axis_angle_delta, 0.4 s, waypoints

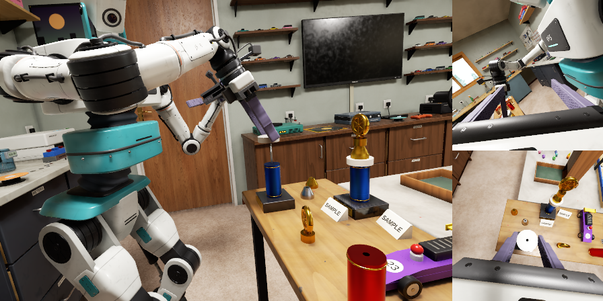R 519 -9 938, 42 19 -88, 41 -91 0, 55. L 302 146 1067, 0 -100 -7, -91 3 -40, 128. Camera 586 -629 1031, -28 94 -20, 96 27 -10

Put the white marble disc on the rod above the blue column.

right position: 0.4 0.2 -1.6; rotation: 0.33 -0.92 0.19 0.3; gripper: 4.3
left position: 0.0 0.0 0.0; rotation: -0.09 -0.06 -0.99 0.1
